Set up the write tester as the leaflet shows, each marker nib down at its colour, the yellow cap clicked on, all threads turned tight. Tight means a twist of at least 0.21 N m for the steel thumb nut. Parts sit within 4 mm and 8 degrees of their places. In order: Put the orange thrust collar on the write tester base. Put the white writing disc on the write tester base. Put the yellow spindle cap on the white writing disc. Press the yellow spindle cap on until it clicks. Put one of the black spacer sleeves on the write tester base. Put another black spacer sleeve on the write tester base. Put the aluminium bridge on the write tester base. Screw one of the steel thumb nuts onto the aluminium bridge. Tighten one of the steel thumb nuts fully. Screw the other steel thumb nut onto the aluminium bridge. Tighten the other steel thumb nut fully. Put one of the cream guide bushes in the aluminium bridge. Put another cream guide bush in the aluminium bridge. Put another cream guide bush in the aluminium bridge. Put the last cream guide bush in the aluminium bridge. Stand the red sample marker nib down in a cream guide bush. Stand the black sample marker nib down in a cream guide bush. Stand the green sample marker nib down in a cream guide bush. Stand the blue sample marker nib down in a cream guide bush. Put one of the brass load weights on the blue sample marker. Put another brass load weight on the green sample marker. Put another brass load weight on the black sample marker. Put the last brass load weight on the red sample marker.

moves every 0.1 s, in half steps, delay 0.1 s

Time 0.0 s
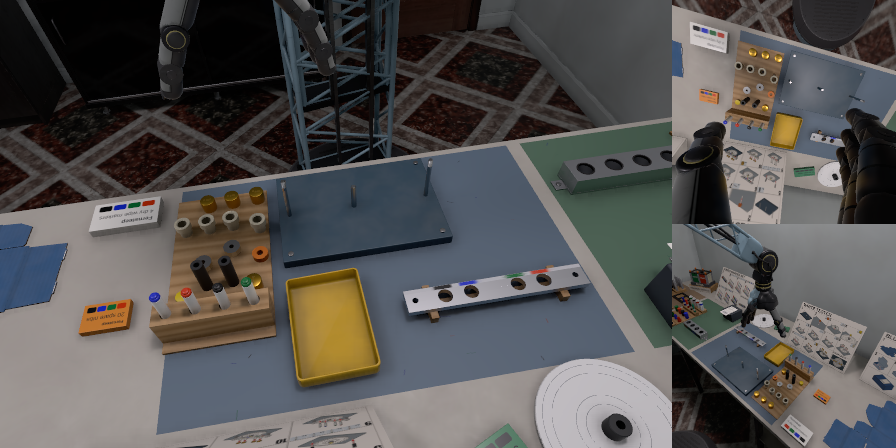C550 R470567370500600499594500535152t500408676i530590678m500590678r470590678e481440470

hold
B505500500
B519500500
B533500500
B539500500
B535500499
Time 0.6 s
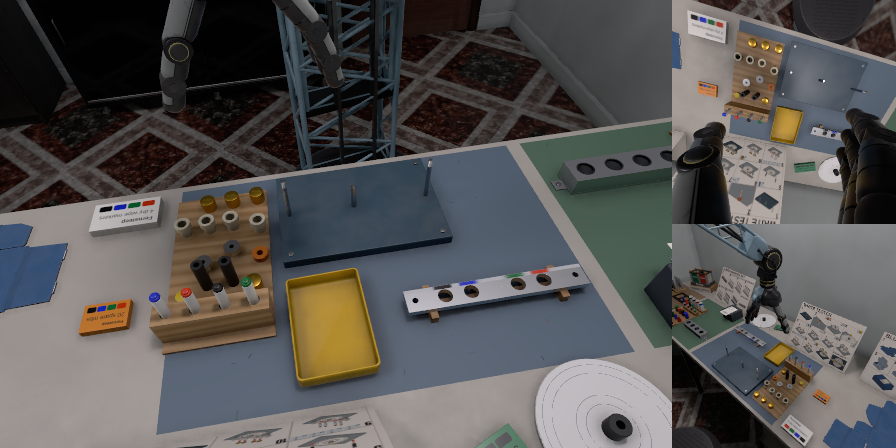C550 R475567359500600500594500535152t500408676i530590678m500590678r470590678e485440459

B522500499
hold
hold
hold
hold
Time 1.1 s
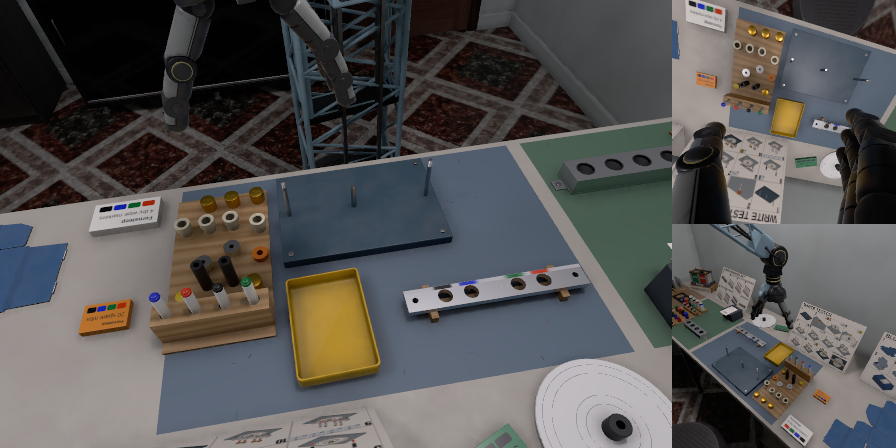C550 R476566354500600499594500535152t500408676i530590678m500590678r470590678e487440454

hold
hold
hold
Ri500506497r500506497
Ri500517492r500517492
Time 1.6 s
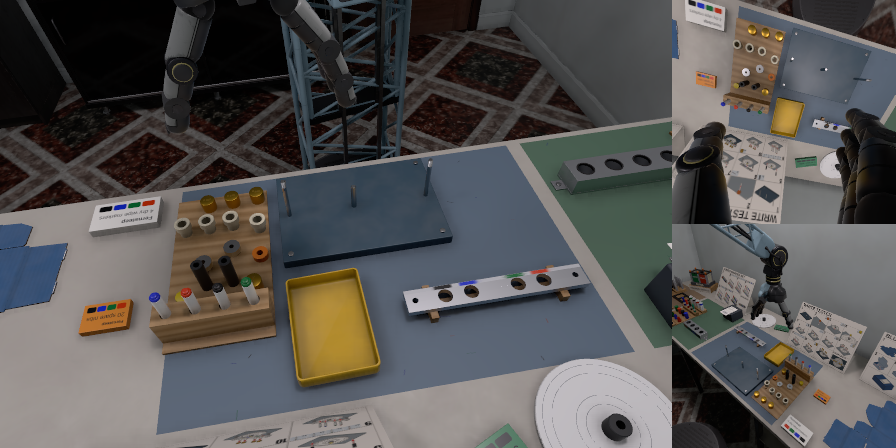C550 R476567354500600499594500535152t500408676i530591678m500590678r470591678e487440454

Ri500522488r500522488
Ri500522487r500522487
Ri500517488r500517488
Ri500512490r500512490
hold
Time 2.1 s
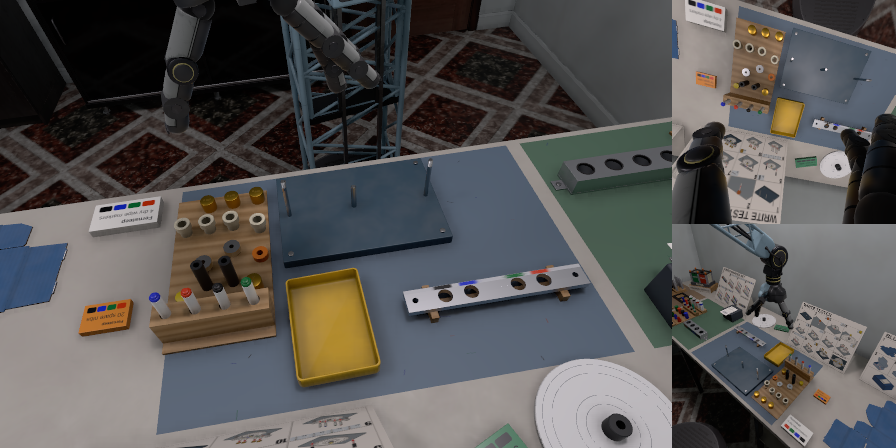C550 R476567354500600499594500535152t500407676i530620661m500590678r470620661e487440454

hold
R498522509500506500500t500502500i500505495m500499500r500505495
R496546520498514501500t500505500m500495500
R493568527496520499500t500508500m500492500
R493580533496524499500t500510500m500490500
R492588538496526499500t500510499m500490499
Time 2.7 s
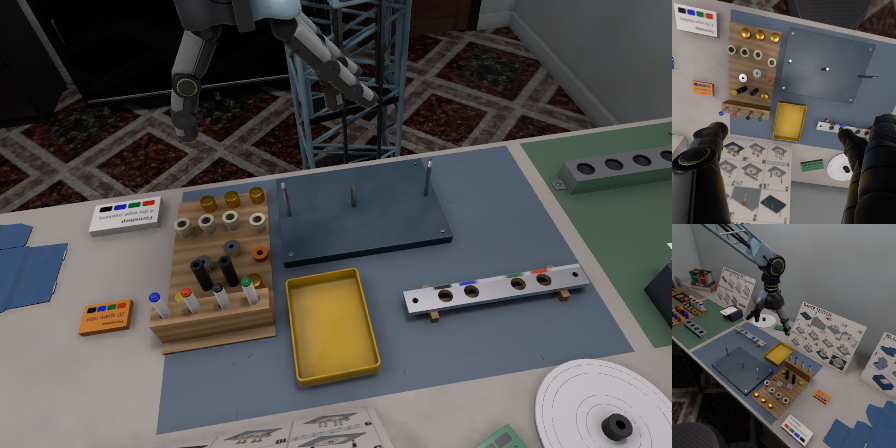C550 R475578358500600498597500524145t500414676i530619662m500583679r470619662e486441452

R492590538496526499500t500509499m500490499
R492590536496526499500t500507500m500490500
R491586532496524499500t500506500m500490500
R493574527496518499500t500507500m500489500
R496560520498512499500t500507500m500489500
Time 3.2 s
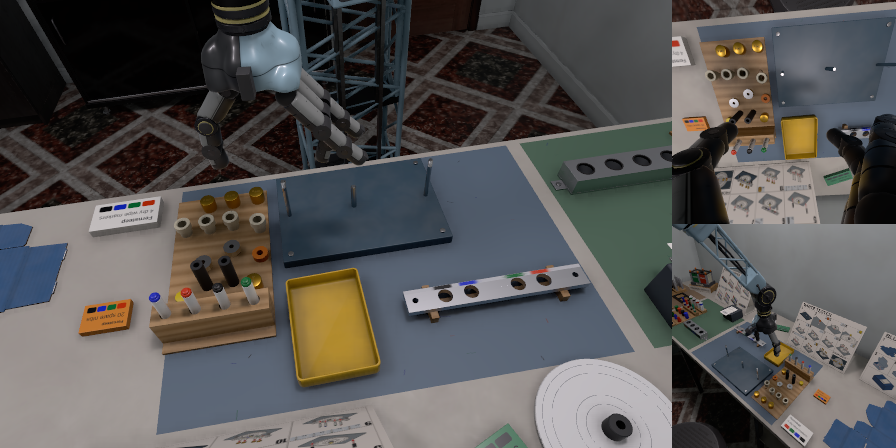C550 R472602367500600494600500500117t500426676i530619662m500567678r470619662e483446445

R500544513498508501500t500508500m500489500
R499528504t500508500m500489500
R501512502t500509500m500489500
R499502502500500500500t500509499m500489500
Rt500509499m500488500
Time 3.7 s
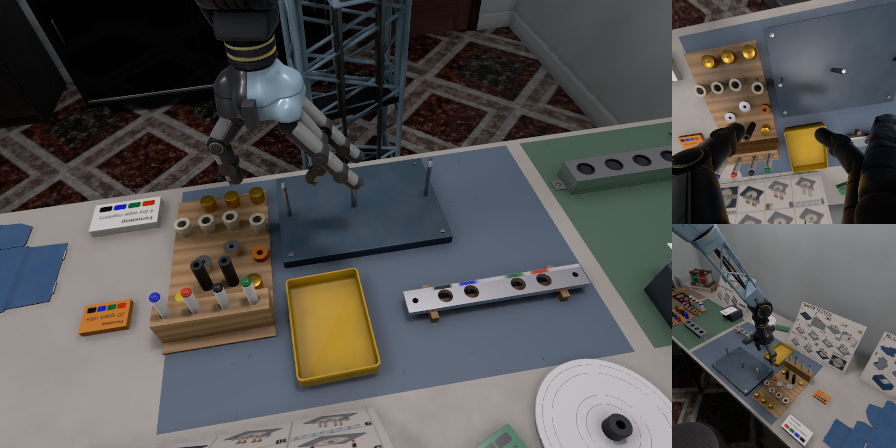C550 R472611370500600493600500495089t500437676i530619662m500550678r470619662e482448442

R500500500t500509500m500488500
Rt500509500m500488500
Rt500510500m500489500
Rt500511500m500495500
Rt500511500m500495500
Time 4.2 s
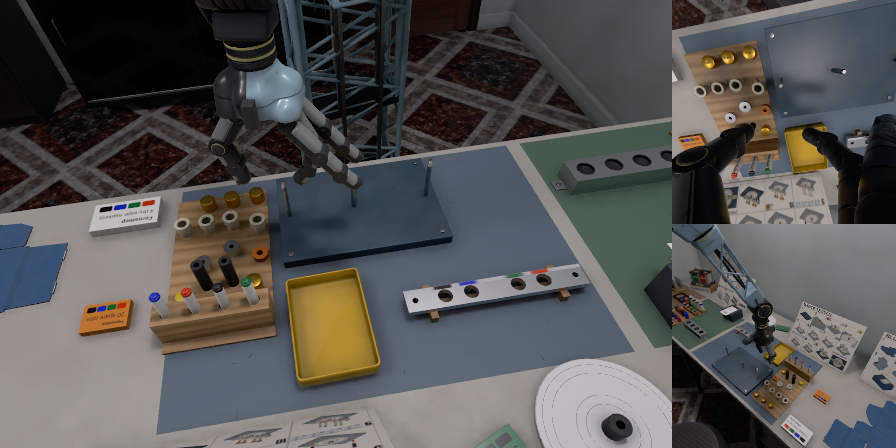C550 R472611370500600493600500495059t500450676i530619662m500532678r470619662e482449441

Rt500512500
Rt500512500
R499494498500502500500t500504500
R497488497500506500500t500507499i500504497m500487497r500504497
R488500493500514500500t500501500i500506495m500499500r500506495
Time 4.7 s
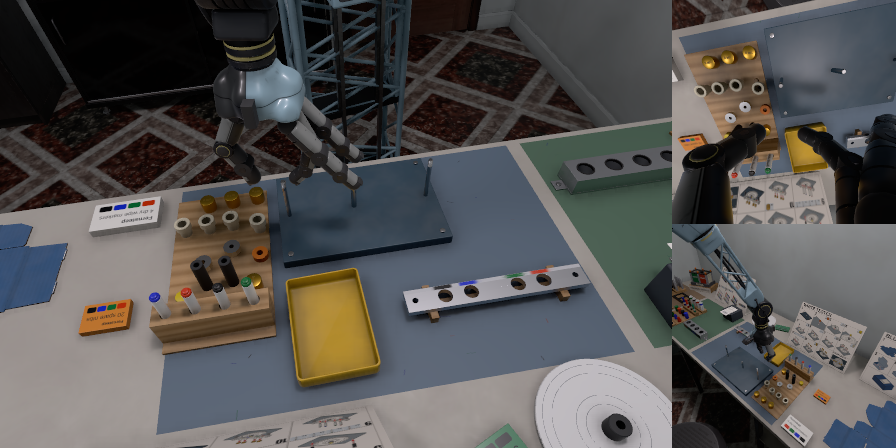C550 R471610369500600493600500494041t500464676i530619662m500528678r470619662e483448442

R478528488500524500500t500504500
R470560484500534500500t500503500m500506501
R465582481500540500500t500503500
R463590482500540500500
R466592483500538500500
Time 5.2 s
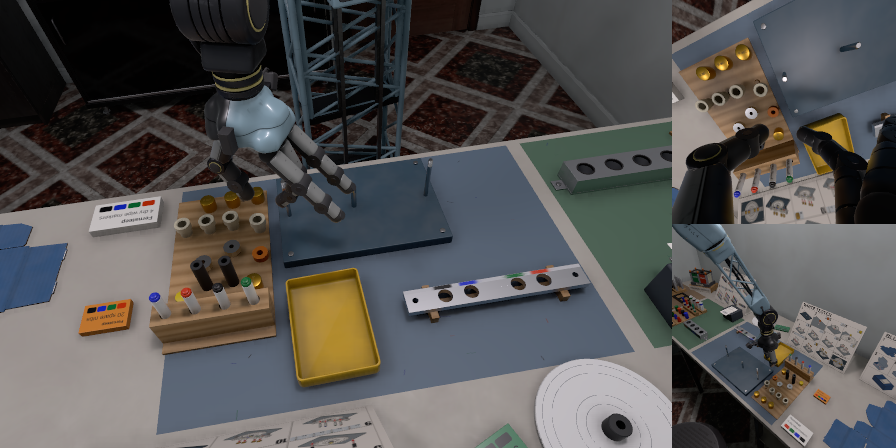C550 R464623365499600494594499466036t500468676i530625657m500528678r470625657e480459428

R473584485499532502500
R480572489499522502500
R488552495498512501500
R495534497498506501500
R500518500
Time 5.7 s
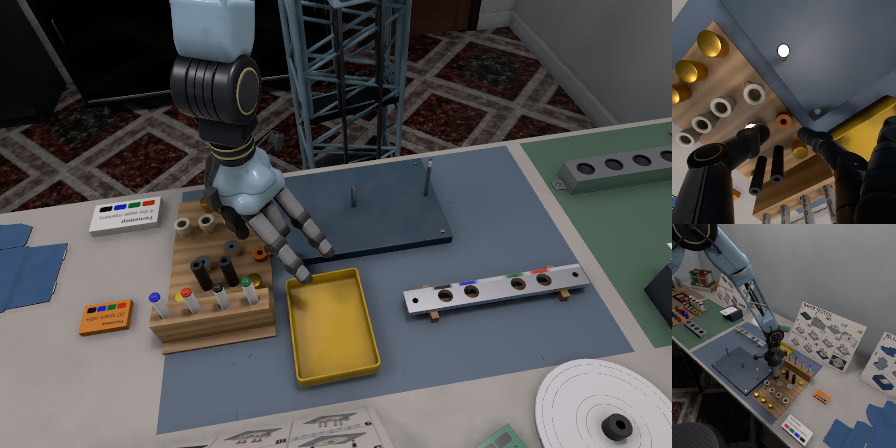C550 R458642362497600494584499446036t500469676i530625657m500528678r470625657e478472417

hold
hold
hold
hold
hold
hold
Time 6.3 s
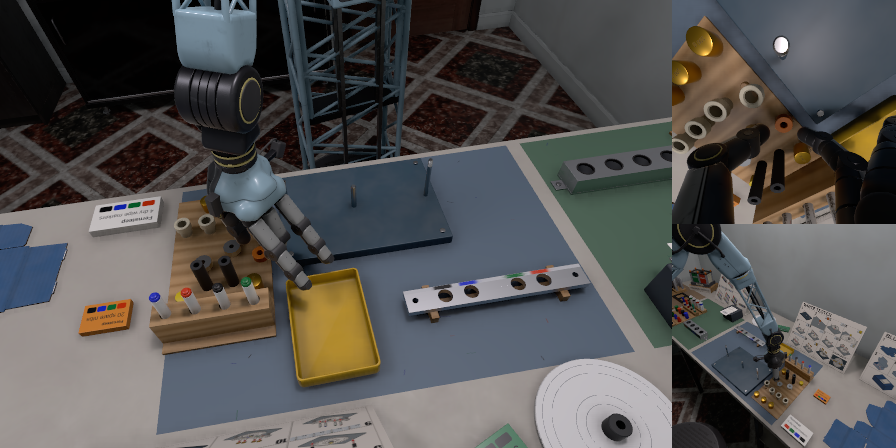C550 R459644362497600494584499446036t500469676i530625657m500528678r470625657e478472416

R502502501
R502506501
R500508500
R500508500
R500508500
R500510500
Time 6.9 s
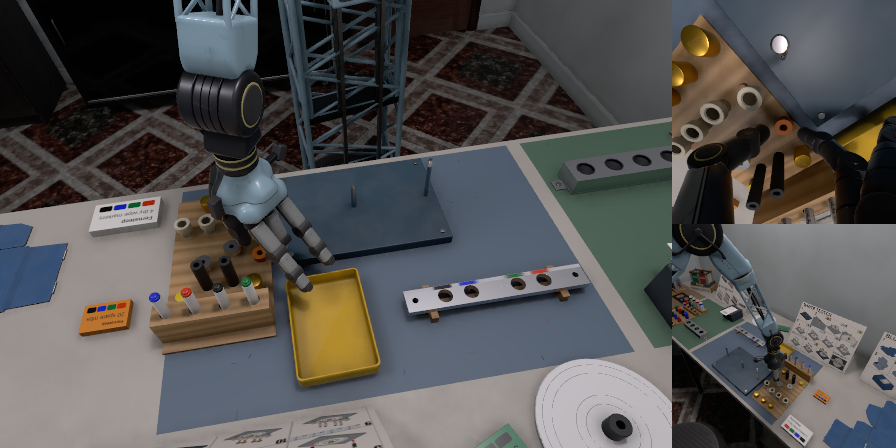C550 R459646362497600494584499446036t500469676i530625657m500528678r470625657e478474415

R500510500
R500510500
R500510500
R500510500
R500510500
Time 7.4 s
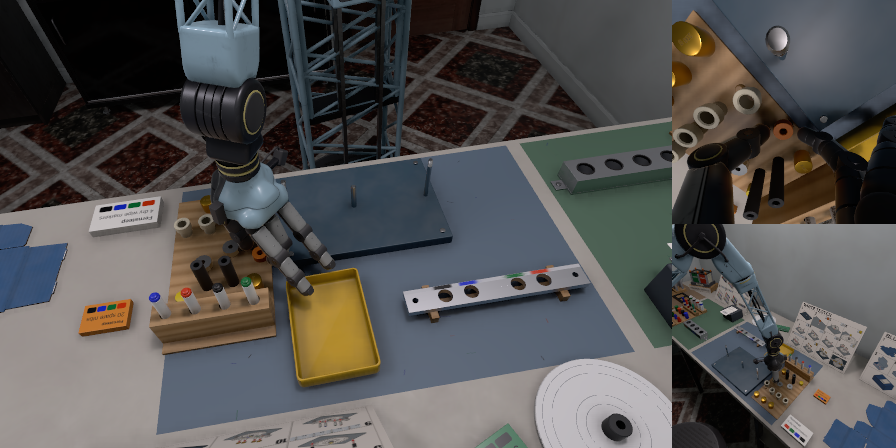C550 R459649362497600494584499446036t500469675i530625657m500528678r470625657e477476413

R500500500
hold
hold
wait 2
Rt500500501
hold
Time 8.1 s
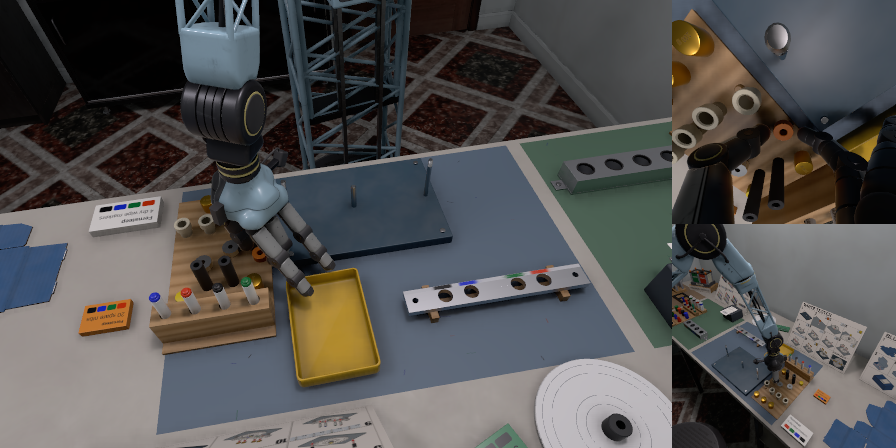C550 R459648362497600494584499446036t500469676i530625657m500528678r470625657e477476413

Rt500503500m500496500
Rt500505500m500493500
Rt500505500m500495500
Rt500505500m500496500
Rt500505500m500496500
Rt500505500m500496500
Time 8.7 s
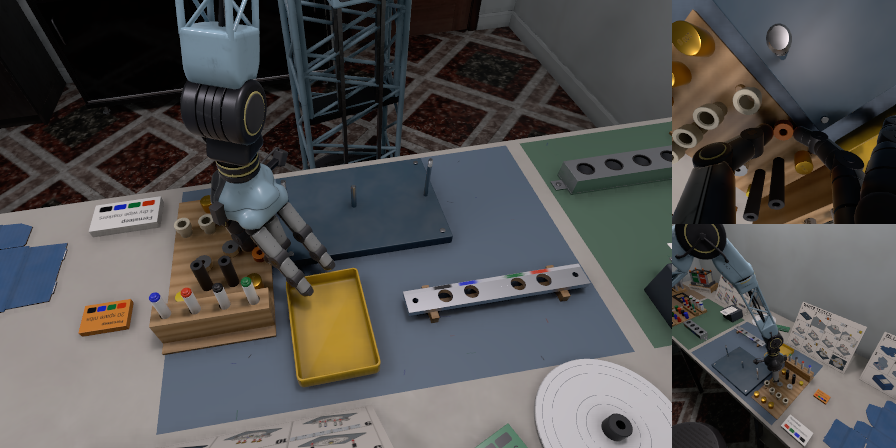C550 R459648362497600494584500446024t500475676i530625657m500522678r470625657e477476413

Rt500503499m500497499
Rt500506498i500497502m500491497r500497502
Rt500510496i500493506m500485494r500493506
Rt500510496i500490508m500485494r500490508
Rt500511496i500492506m500484494r500492506
Ri500495504r500495504
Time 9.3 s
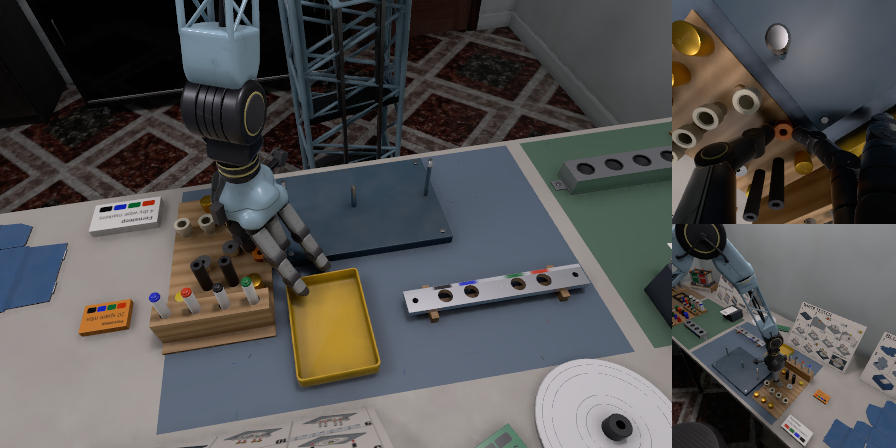C550 R459648362497600494584499446021t500476675i530611668m500520677r470611668e477476413

R502486501i500498501r500498501
R505466503
R515444510i500499500r500499500
R533428519i500495503r500495503
R550428529500498500500i500493504r500493504
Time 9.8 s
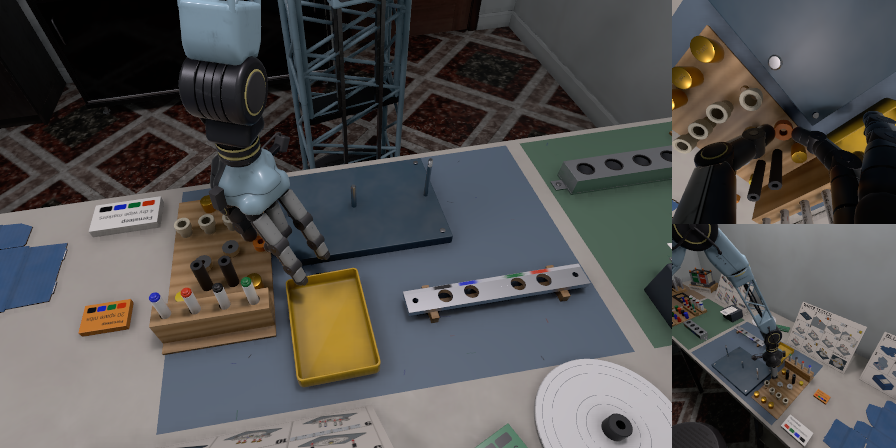C550 R462638364497600494584499446021t500476675i530607670m500520677r470607670e481467420

R563436536
R573448541
R578458546502498499500i500496502r500496502
R581470547
R583478548502498499500
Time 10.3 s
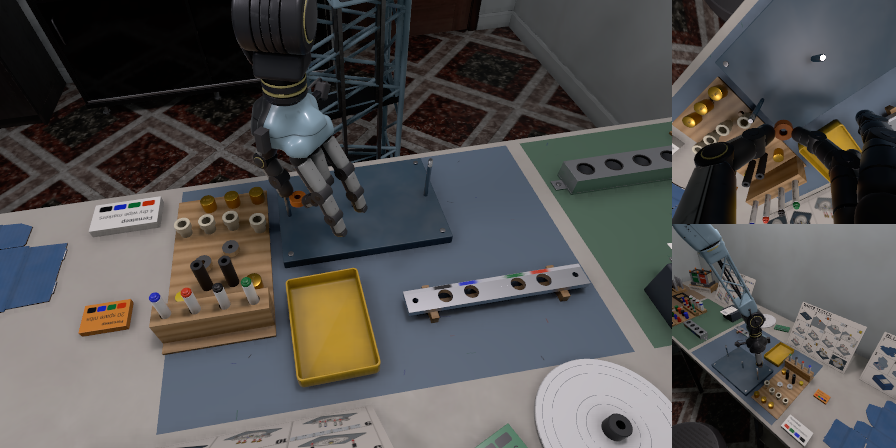C550 R482624376497600493585499447021t500476675i530600674m500520677r470600674e495453432

R583492546502498499500i500497501r500497501
R578504546
R561520536502498499500
R538534524i500498501r500498501
R520534513
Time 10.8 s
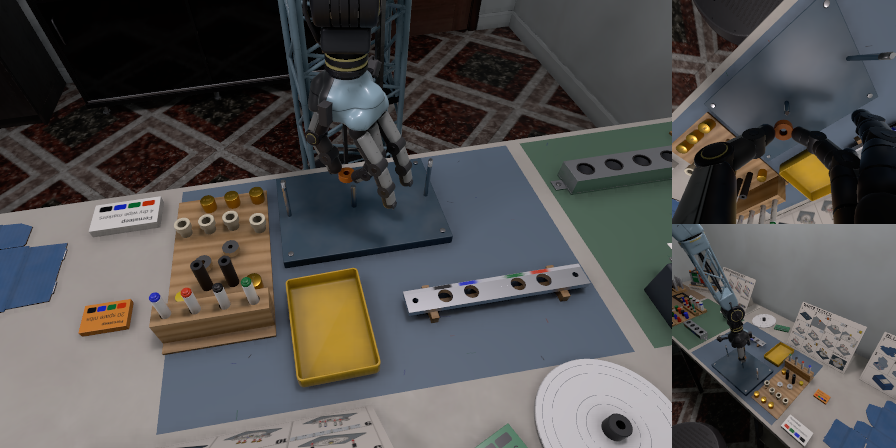C550 R499627387497600494586500449021t500476675i530596676m500520677r470596676e507451433

R507526504
R500514500
hold
hold
hold
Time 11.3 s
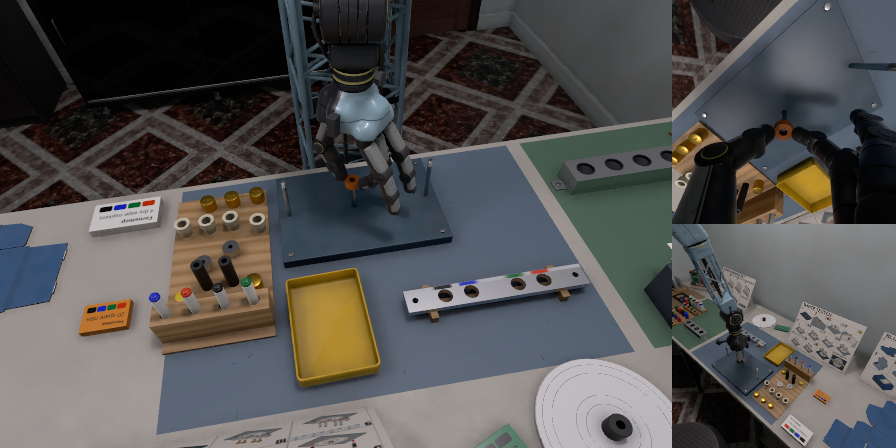C550 R500631388497600494586499449021t500476675i530595676m500520677r470595676e507453430

hold
R500500500
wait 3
R502502499
hold
R502504499
R500504500
R500504500
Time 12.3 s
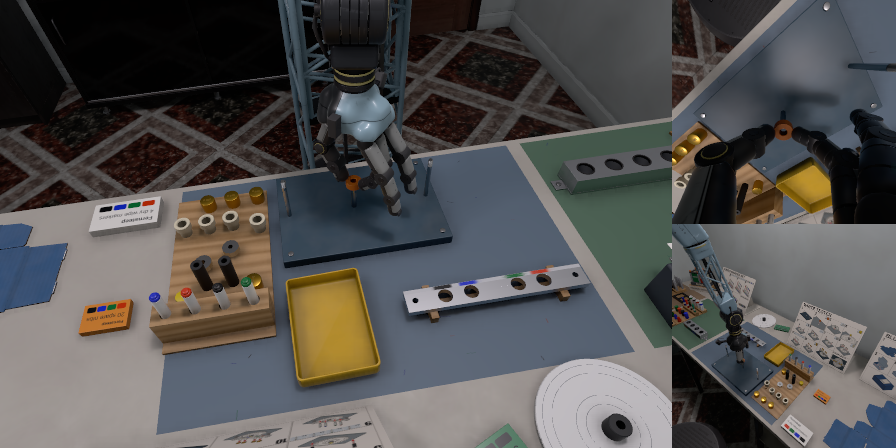C550 R501632388497600494586500449021t500476675i530595676m500520677r470595676e507454429

R500504500
hold
R500502500
R500504500
R500504500
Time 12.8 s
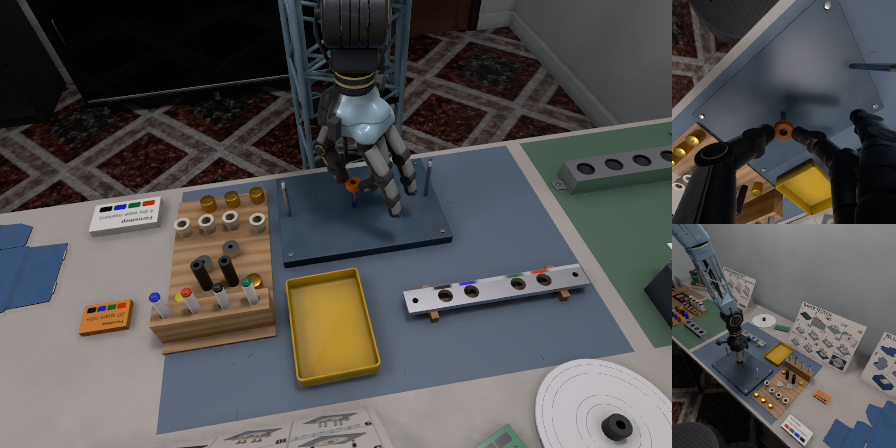C550 R501632388497600494586500449021t500476675i530595676m500520677r470595676e507454428

hold
hold
R500518500
R500536500
R500546500
